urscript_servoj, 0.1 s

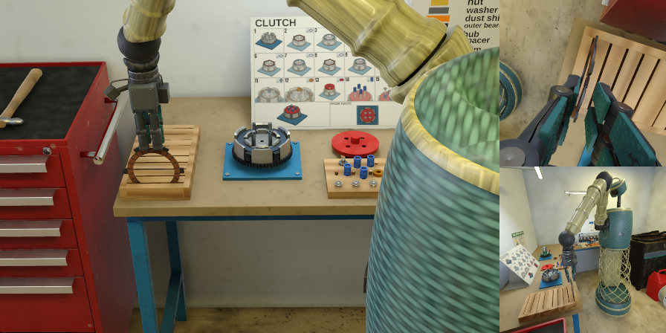R joints 127 1 -28 92 32 -43 -62, 768 -474 151, -1 0 -100, 31 -95 0, 18. Torso joints 726. Base. Camera 103 688 895, 30 -80 -53, -94 -34 -3
servoj([2.2207, 0.0156, -0.4908, 1.6126, 0.5607, -0.7567, -1.0740])
rq_move(214)
set_torso([0.726])
set_base([0.000, 0.000, 0.0000])

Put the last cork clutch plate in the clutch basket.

servoj([2.2032, 0.0233, -0.4793, 1.6098, 0.5630, -0.7355, -1.0737])
set_base([0.000, 0.000, 0.0001])
